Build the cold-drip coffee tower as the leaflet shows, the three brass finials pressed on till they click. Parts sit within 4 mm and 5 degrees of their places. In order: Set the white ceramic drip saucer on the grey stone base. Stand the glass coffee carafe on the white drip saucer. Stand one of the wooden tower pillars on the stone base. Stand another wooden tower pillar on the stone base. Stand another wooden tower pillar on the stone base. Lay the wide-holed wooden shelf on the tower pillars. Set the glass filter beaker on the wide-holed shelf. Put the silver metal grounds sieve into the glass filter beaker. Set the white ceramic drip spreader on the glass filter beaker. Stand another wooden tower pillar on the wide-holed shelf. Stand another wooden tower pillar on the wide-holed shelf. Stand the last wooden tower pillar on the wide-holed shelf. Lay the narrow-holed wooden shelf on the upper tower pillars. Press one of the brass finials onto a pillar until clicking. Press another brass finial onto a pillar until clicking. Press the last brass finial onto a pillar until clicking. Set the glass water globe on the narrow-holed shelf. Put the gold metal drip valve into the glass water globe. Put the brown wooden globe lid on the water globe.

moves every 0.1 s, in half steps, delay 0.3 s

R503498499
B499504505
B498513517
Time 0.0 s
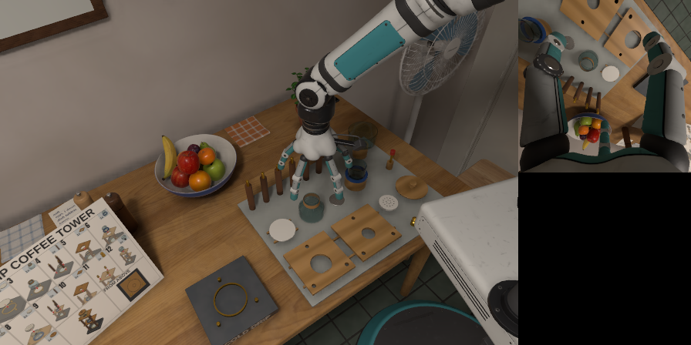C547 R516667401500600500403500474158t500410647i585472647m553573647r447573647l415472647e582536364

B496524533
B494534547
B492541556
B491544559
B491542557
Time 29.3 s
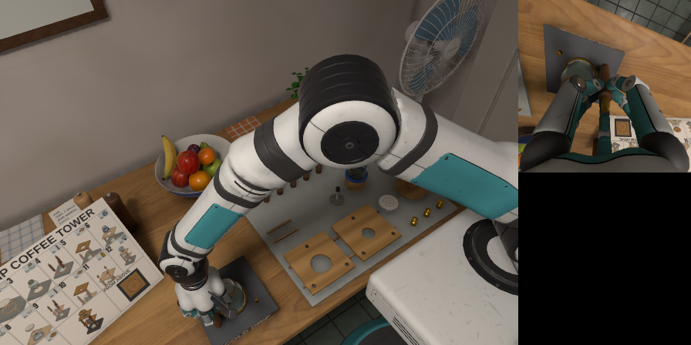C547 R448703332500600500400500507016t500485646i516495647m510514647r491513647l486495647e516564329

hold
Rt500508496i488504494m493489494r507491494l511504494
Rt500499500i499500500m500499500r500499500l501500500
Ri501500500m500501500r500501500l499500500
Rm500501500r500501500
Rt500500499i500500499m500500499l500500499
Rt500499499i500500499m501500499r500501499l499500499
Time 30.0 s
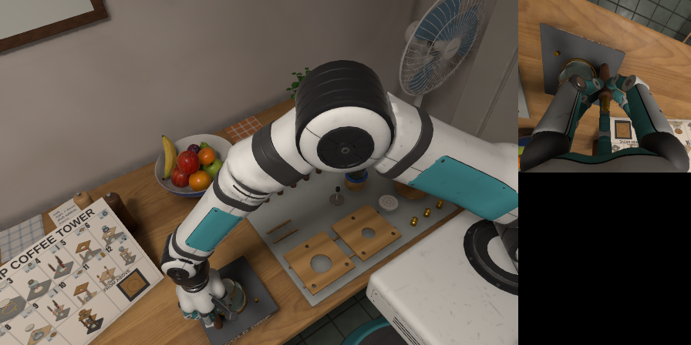C547 R448705332500600500400500507018t500483647i517494647m511514647r490513647l485495647e515565329

Rt500495499i504499499m503503499r497504499l495498499
Rt500493500i505499499m504505499r496505499l493497500
Rt500496500m502504500r497504500l495498500
Rt500499501i502499501m500501501r498502501
R502488499i500500501
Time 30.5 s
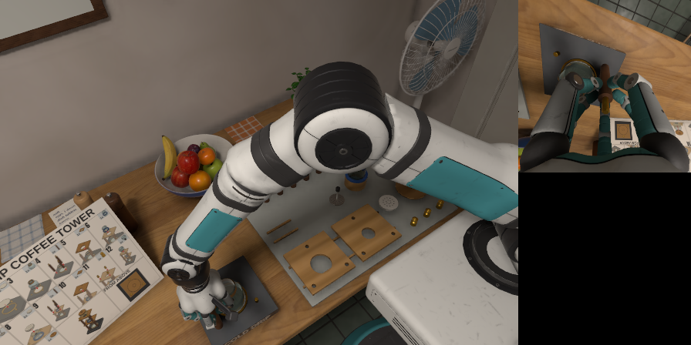C547 R448705332500600500400500507025t500480646i520493646m513517646r489516646l482494646e515565329

R502470499m499499500
R504446502t500496500i503499500m502503500r498502500l496499501
R506424508
R511428530r498502500
R523454564m501501500
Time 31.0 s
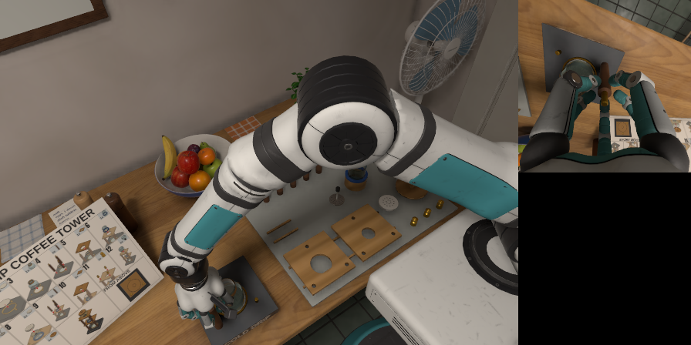C547 R448701332500600500400500507031t500477647i522493647m514519647r486519647l478493646e516564329

R531482590l499500500
R533498599
R532504600
R532504597
R532504597
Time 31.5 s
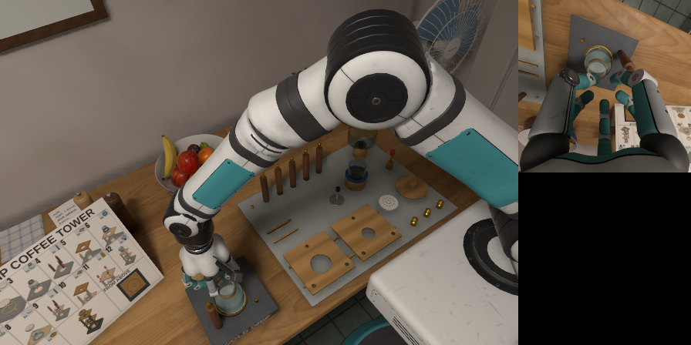C547 R453689347500600500400500507038t500473647i526492647m516522647r484521647l474492647e524554334

R533504599
R532504600
R532504600
R533504599
R533504599
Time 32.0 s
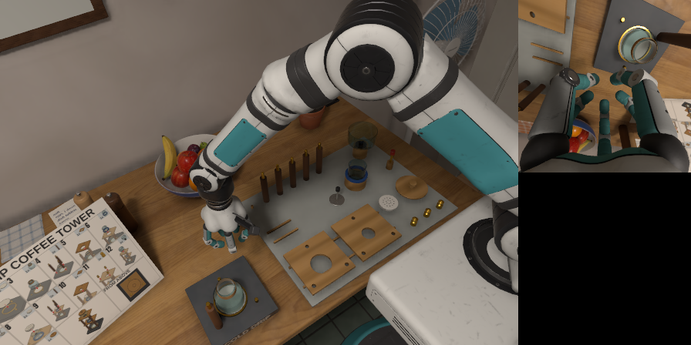C547 R461691374500600500400500507038t500473647i526492647m516522647r484522647l474492647e527555348

R533504599
R533504599
R532504597
R532504597
R532504597
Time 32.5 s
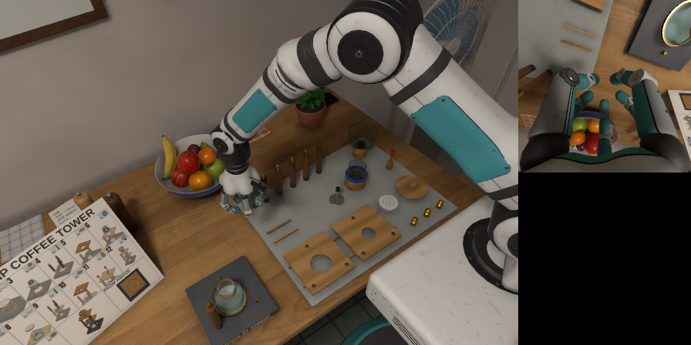C547 R469693402500600499400500507038t500473647i526492647m516522647r484522647l474492647e530558361

R532504597
R529504584
R523502564
R514500537
R507498515
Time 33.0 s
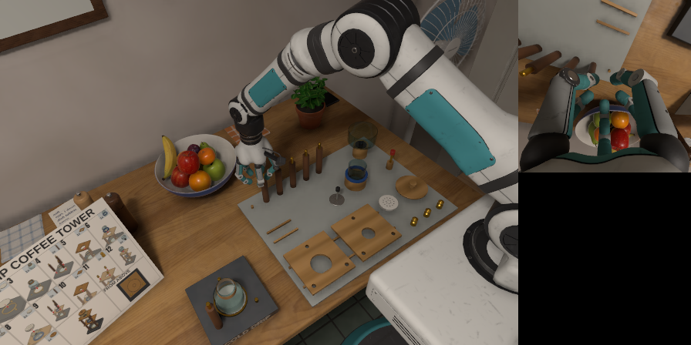C547 R477695430500600499400500507038t500473647i526492647m516522647r484522647l474492647e535567376

hold
hold
hold
R502516499
R502536499
R503550497
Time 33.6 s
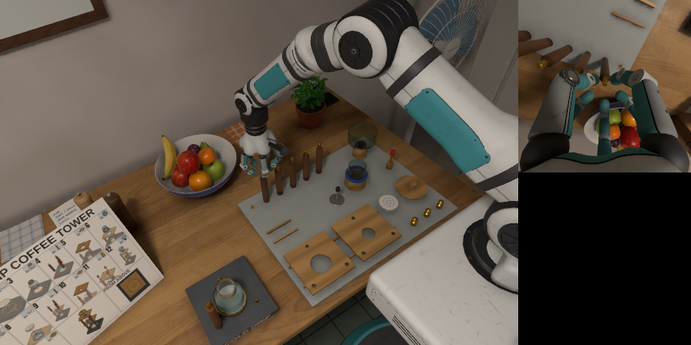C547 R479695435500600500400500507038t500473647i526492647m516522647r484522647l474492647e536568379

R503550500
R503542500
R504530499
R503514497
hold
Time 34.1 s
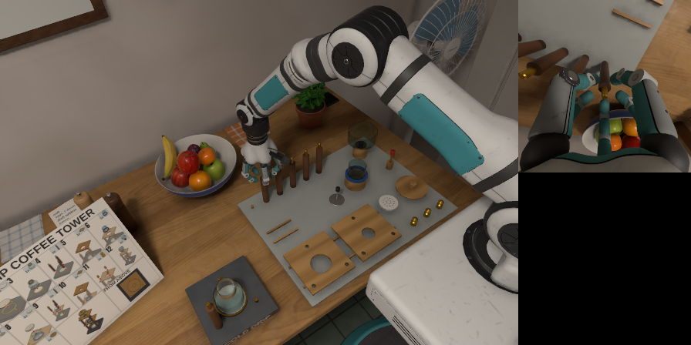C547 R479705435500600500400500507038t500473647i526492647m516522647r484522647l474492647e533574381

hold
Rt500502500i498501500m498498500r502498500l502501500
Rt500505500i494502500m496495500r504495500l506502500
Rt500509500i491503500m495493500r506493500l509503500
Rt500510500i490503500m494491500r506491500l511503500
Rt500511499i489503499m493491499r507491499l511503499
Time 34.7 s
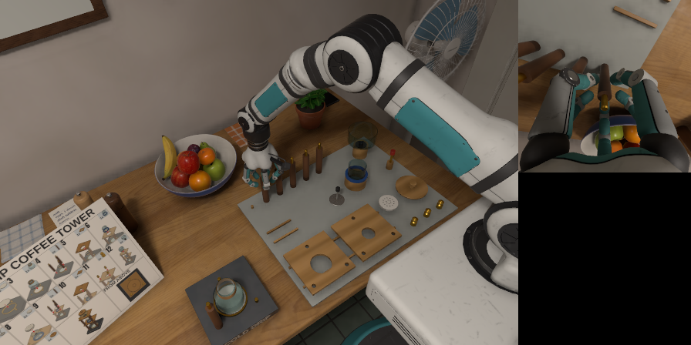C547 R479709435500600500400500507035t500474647i525492647m515521647r485521647l475492647e532577382

Rt500505500i494502499m496495499r504495499l506502499
Rt500504497i494502496m496495496r504495496l506502496
Rt500510494i486505491m491487491r509487491l514505491
Rt500515490i478507485m486481485r514481485l522507485
Rt500516490i477507485m486480484r515480484l523508485
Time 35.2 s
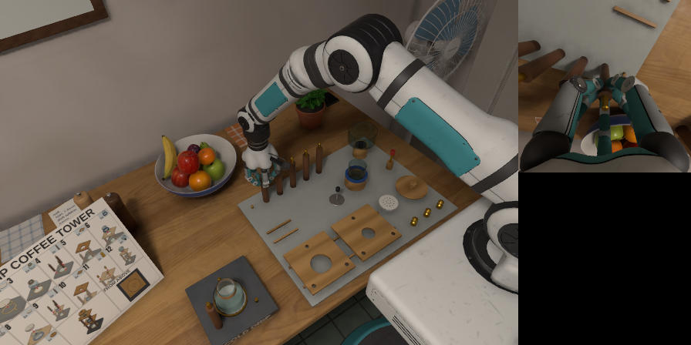C547 R479709435500600500400500507018t500483648i517495648m510514649r490514649l484495648e532577382

hold
hold
R502478499
R499460493
R490452472
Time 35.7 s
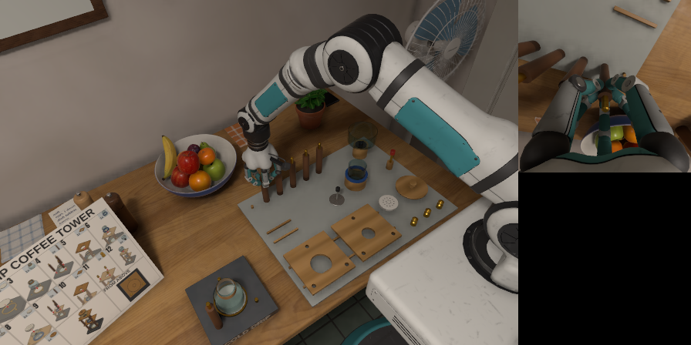C547 R479709435500600500400500507016t500484646i516495647m510513647r490513647l485495647e532577382

R479454448
R467466424
R462480410
R461490406
R461490406
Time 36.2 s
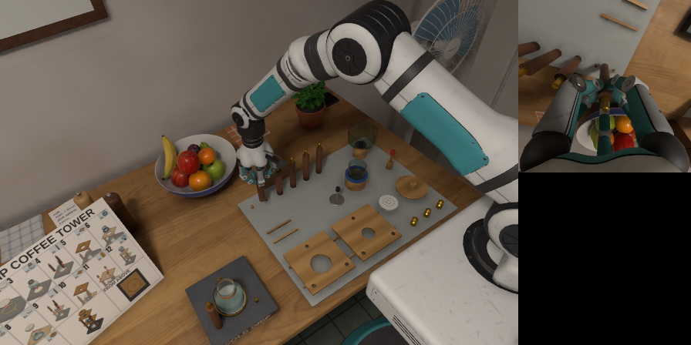C547 R475699427500600500400500507016t500484646i515495647m510513647r490513647l485495647e533570377

R459490404
R459490404
R461492406
R461490406
R459490407
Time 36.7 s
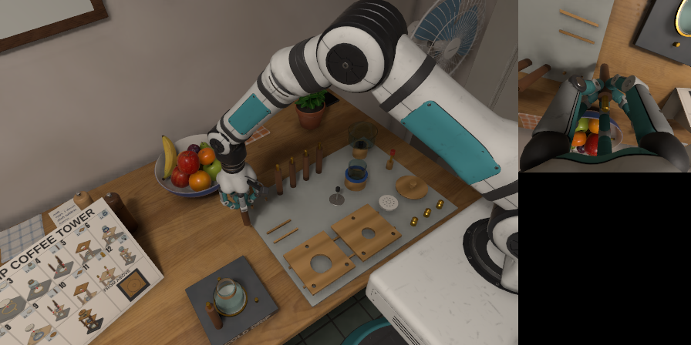C547 R462697399500600501400500507016t500484646i516495647m510513647r490513647l485495647e526563362

R459490407
R461490406
R463490412
R471492428
R480494449
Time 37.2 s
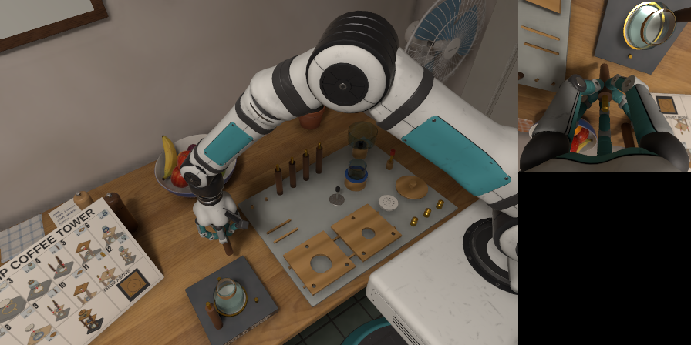C547 R452695376500600501400500507016t500484646i516495647m510513647r490513647l485495647e522562351

R492496473
hold
R503498500
hold
R503500500
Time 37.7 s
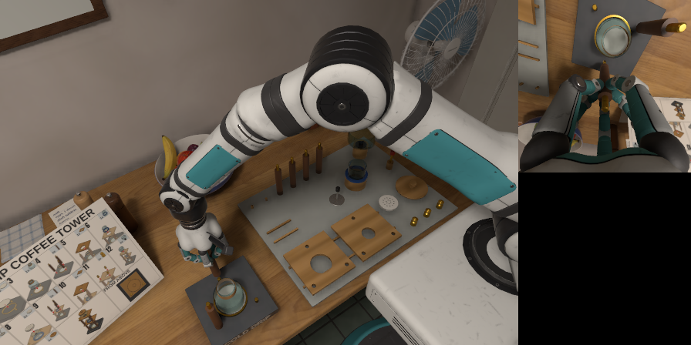C547 R446694362500600500400500507016t500484646i516495647m510513647r490513647l485495647e519562343

R503516500
R502532499i478508485m487480485r515481485l521507486
R502532499
R502522499
R503518500
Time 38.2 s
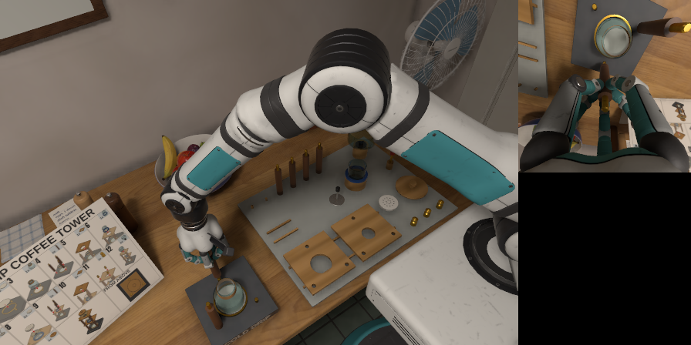C547 R446697362500600500400500507016t500484646i516495647m510513647r490513647l485495647e519563343

R504518499
R504518499
R502516499
R502510499
hold
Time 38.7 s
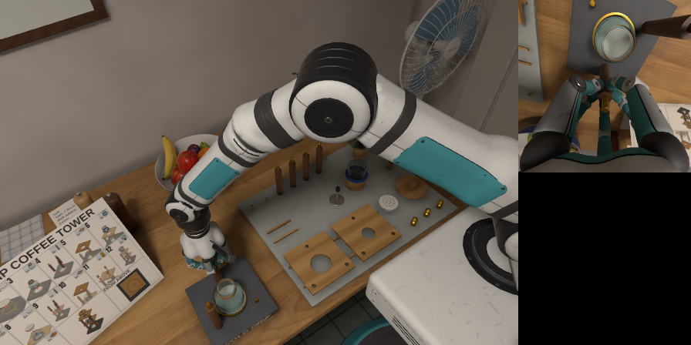C547 R446703362500600500400500507016t500484646i515495647m510513647r491513647l485495647e516568344

hold
Rt500511494i483506490m490484489r512486489l516506490
Rt500504498i494502497m496494497r504495497l506502497
R504504499t500499500i501500500m500501500r499500500l499500500
hold
Rm500501500r500501500
Rt500500499i500500499m500500499r500501499l500500499
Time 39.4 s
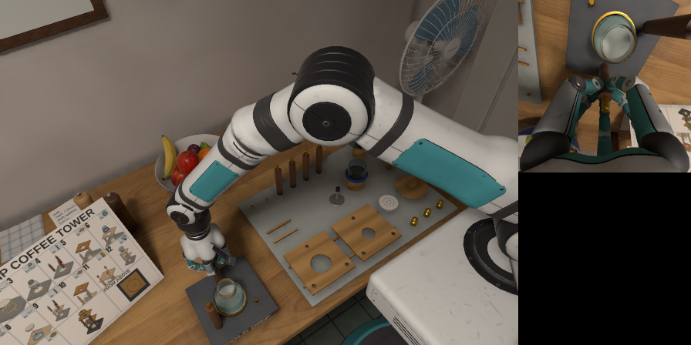C547 R445705362500600500400500507017t500484646i516495647m510514647r490513647l485495647e515569344

Rt500497499i502499499m502502499r499503499l498499499
Rt500494499i505498499m504504499r497505499l494498499
Rt500494501i505498500l494498500
Rt500497501i503499500m502502500r498503500l496499500
R503494500i501500501l499499501
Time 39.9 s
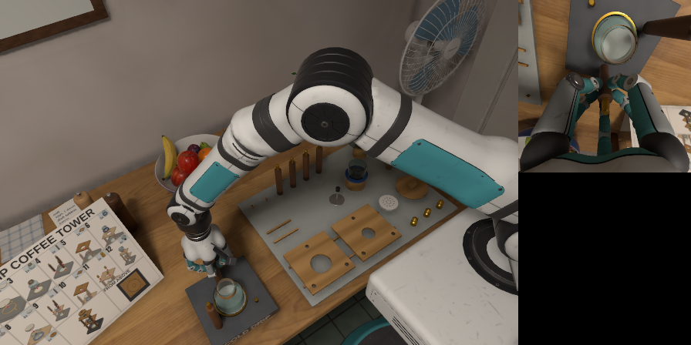C547 R446706362500600500400500507023t500481646i518494646m511516647r489516647l483494646e515569344

R503476500
R503454500t500498500i502499500m501502500r499502500l498499500
R508430507t500497500i503499500m502503500r498503500l496499500
R515420522t500497500
R531442552
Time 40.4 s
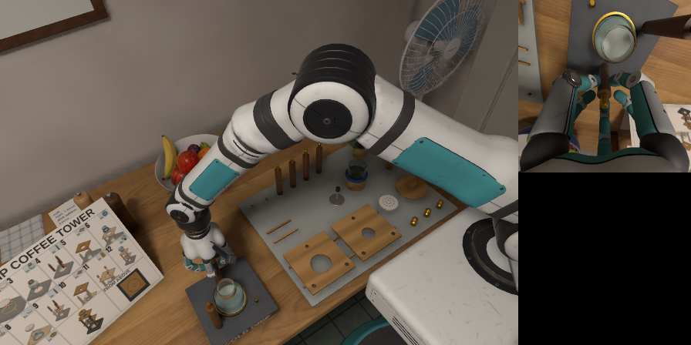C547 R446702362500600500400500507031t500476647i522493647m514519646r486519646l478492647e516568344

R548476579l499500500
R555498594
R556504596
R556506596
R558506595
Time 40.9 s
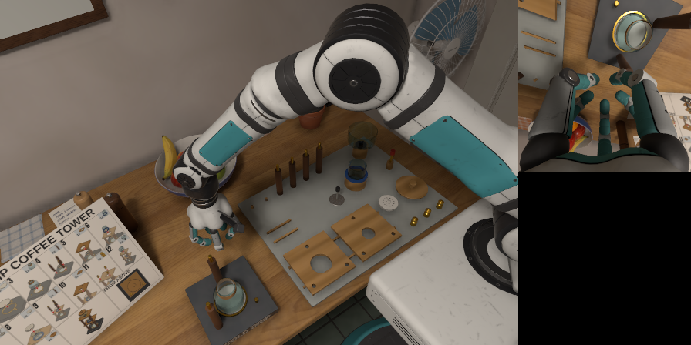C547 R453690375500600500400500507038t500473647i525492647m516522646r484522646l474492647e524559348

R558506595
R556504596
R556504596
R558506595
R556506596
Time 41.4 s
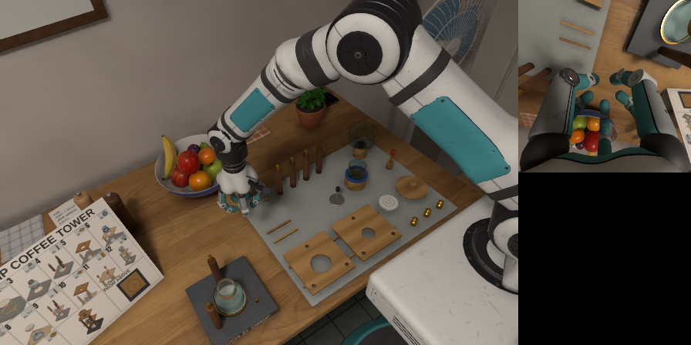C547 R468692402500600500400500507038t500473647i525492647m516522646r484522646l474492647e530558361

R555506594
R555504594
R554506590
R545504572
R533502551
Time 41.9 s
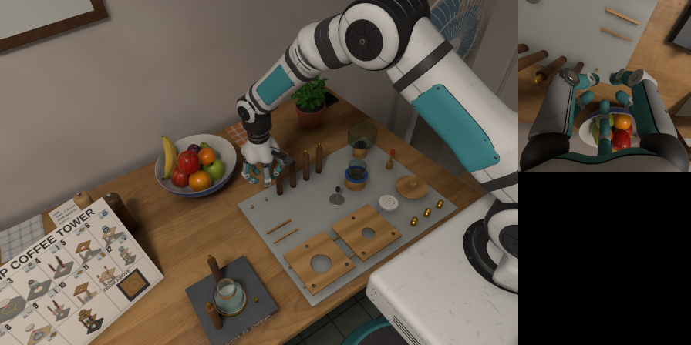C547 R482694428500600500400500507038t500473647i525492647m516522646r484522646l474492647e537562374

R517498527
hold
hold
hold
R502516499
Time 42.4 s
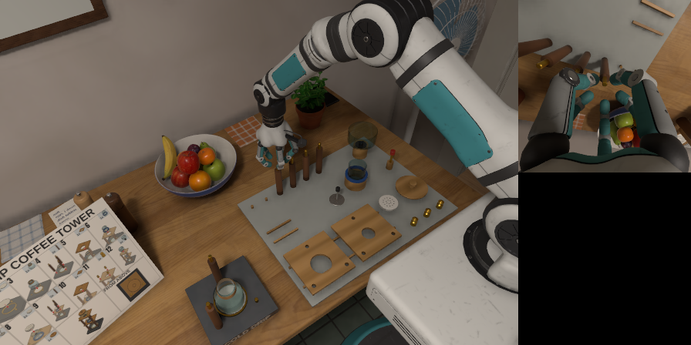C547 R490695443500600500400500507038t500473647i525492647m516522646r484522646l474492647e541567382

R502536499
R503550500
R503550500
R503542497
R503530497
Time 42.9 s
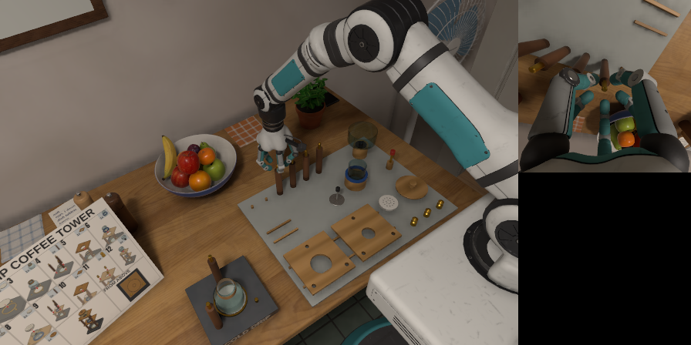C547 R490702443500600500400500507038t500473647i525492647m516522646r484522646l474492647e539571384

R503514500
R503502500
hold
Rt500502500i498501500m499499500r501499500l502500500
Rt500505500i495502500m497496500r503496500l505502500
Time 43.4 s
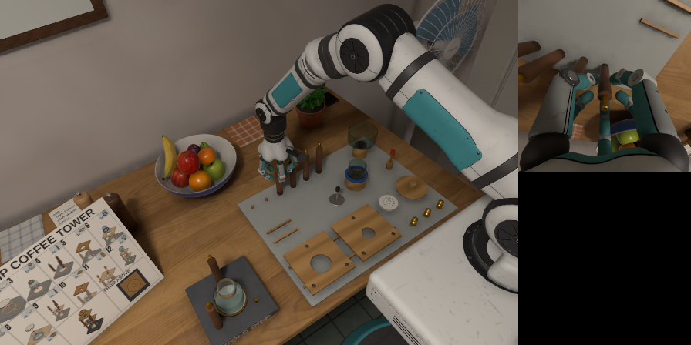C547 R490709443500600500400500507038t500473647i525492647m516522646r484522646l474492647e538575386

Rt500508500i491503500m495493500r505493500l508503500
Rt500510500i489503500m494492500r506491500l510503500
Rt500511500i489504500m493491500r507491500l511503500
Rt500505500i494502499m497496500r503496500l506502500
Rt500503498i494502496m497496497r503496497l505502497
Rt500509494i486504491m492489491r508488491l513504491
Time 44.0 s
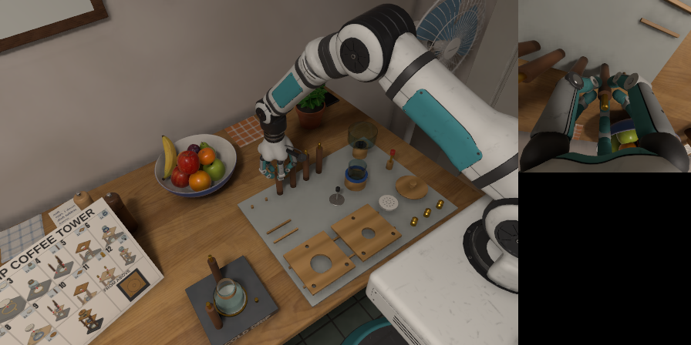C547 R490709443500600500400500507023t500481647i518494647m512516647r488516647l481494647e538575386

Rt500515491i478507486m487483486r513482486l520507486
Rt500516490i476508484m486481485r514480485l522507485
hold
Ri478508485m487482486
hold
